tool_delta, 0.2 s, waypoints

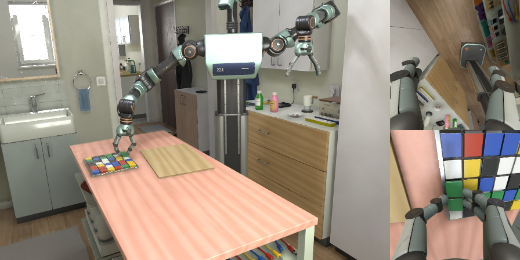R -383 529 1588, -14 99 -7, -88 -16 -44, 25, tips 0 -21 146, 12 21 147, -12 21 147. L 524 172 1628, 0 100 0, -100 0 4, 126, tips 0 75 145, 12 -74 147, -12 -74 147. Base. Camera 564, -1 26 97, 100 4 0

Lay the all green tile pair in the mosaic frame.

R501500500500500500499t500498500i500501500m500501500 L500500500500500500500 B500500500
